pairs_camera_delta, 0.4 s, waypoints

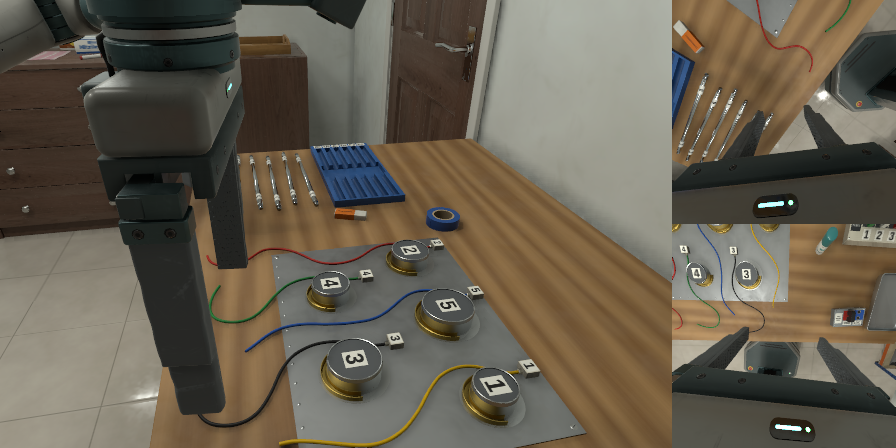R -81 60 312, 0 86 50, 8 50 -86, 128. L -221 -93 782, -1 87 50, -60 39 -70, 73. Camera 1228, 1 -87 -50

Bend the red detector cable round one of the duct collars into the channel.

R: position x=-5 y=+17 z=-30 rotation rx=-0.3 ry=-0.1 rz=+0.3 | L: position x=+37 y=+40 z=-30 rotation rx=-0.4 ry=+32.7 rz=+18.2 grip=-41
